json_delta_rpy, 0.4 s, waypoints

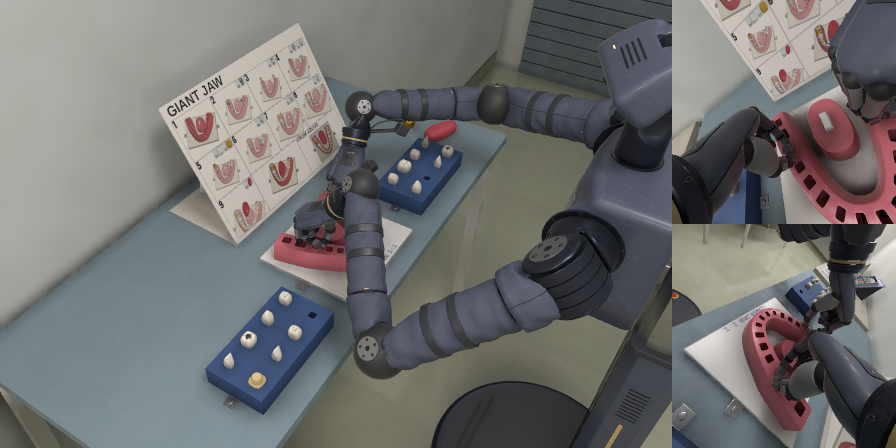R 582 -2 72, 0 0 -100, -26 97 0, 6, tips 15 33 125, 15 64 125, 6 44 74, -10 40 66, -21 39 60. L 580 148 74, 0 -1 -100, -98 -18 0, 6, tips 15 -31 125, 15 -61 126, 6 -44 74, -10 -40 66, -21 -39 59. Base. Camera 15 943 1020, 40 -62 -68, -84 -55 1

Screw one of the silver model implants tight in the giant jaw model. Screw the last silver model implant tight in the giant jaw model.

{"right": {"position": {"x": -0.4, "y": 0.9, "z": 0.8}, "rotation": {"roll": 0.0, "pitch": 0.0, "yaw": 1.0}, "grip": 0.00, "thumb": {"thumb_x": 1.1, "thumb_y": 12.2, "thumb_z": -3.6}, "index": {"index_x": 2.0, "index_y": -13.0, "index_z": -4.0}, "middle": {"middle_x": 0.1, "middle_y": 0.1, "middle_z": -5.4}, "ring": {"ring_x": 0.0, "ring_y": 0.5, "ring_z": -4.8}, "little": {"little_x": 0.9, "little_y": 0.0, "little_z": -3.5}}, "left": {"position": {"x": -0.2, "y": 0.2, "z": -0.5}, "rotation": {"roll": 0.1, "pitch": 0.1, "yaw": 0.7}, "grip": 0.00, "thumb": {"thumb_x": 2.0, "thumb_y": -13.0, "thumb_z": -4.0}, "index": {"index_x": 2.0, "index_y": 12.0, "index_z": -4.0}, "middle": {"middle_x": 0.1, "middle_y": -0.2, "middle_z": -4.7}, "ring": {"ring_x": 0.0, "ring_y": -0.5, "ring_z": -4.8}, "little": {"little_x": 1.0, "little_y": 0.0, "little_z": -3.5}}}
